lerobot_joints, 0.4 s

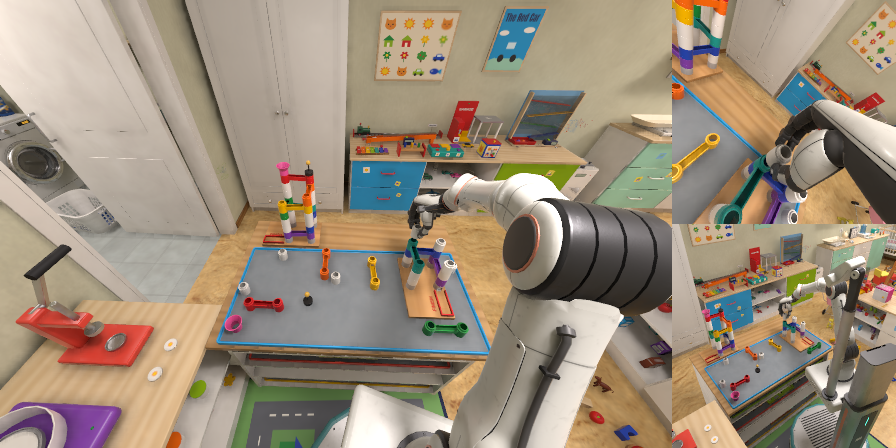R joints -2 24 96 23 34 -58, 723 93 1022, 0 -1 -100, 89 45 0, 30, tips 21 41 176, 33 93 178, 9 92 177, -14 61 79, -31 59 72. Torso joints 557. Base. Camera 21 184 1633, 70 24 -68, 32 -95 0
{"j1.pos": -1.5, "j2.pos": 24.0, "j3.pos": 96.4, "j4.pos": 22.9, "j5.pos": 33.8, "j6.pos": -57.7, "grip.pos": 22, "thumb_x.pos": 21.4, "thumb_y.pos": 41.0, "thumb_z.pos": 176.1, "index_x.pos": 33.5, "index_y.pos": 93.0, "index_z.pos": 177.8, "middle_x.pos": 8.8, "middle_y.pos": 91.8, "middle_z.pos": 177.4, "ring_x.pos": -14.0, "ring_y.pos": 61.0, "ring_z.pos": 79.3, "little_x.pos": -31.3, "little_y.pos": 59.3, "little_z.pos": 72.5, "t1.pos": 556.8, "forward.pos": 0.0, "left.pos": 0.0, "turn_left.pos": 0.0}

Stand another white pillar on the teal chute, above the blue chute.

{"j1.pos": -1.5, "j2.pos": 25.6, "j3.pos": 97.5, "j4.pos": 26.4, "j5.pos": 31.2, "j6.pos": -60.2, "grip.pos": 11, "thumb_x.pos": 22.2, "thumb_y.pos": 50.9, "thumb_z.pos": 173.7, "index_x.pos": 32.7, "index_y.pos": 87.5, "index_z.pos": 176.6, "middle_x.pos": 8.7, "middle_y.pos": 86.8, "middle_z.pos": 175.7, "ring_x.pos": -14.2, "ring_y.pos": 60.7, "ring_z.pos": 79.2, "little_x.pos": -30.5, "little_y.pos": 58.8, "little_z.pos": 72.7, "t1.pos": 556.8, "forward.pos": -0.1, "left.pos": 0.0, "turn_left.pos": 0.0}
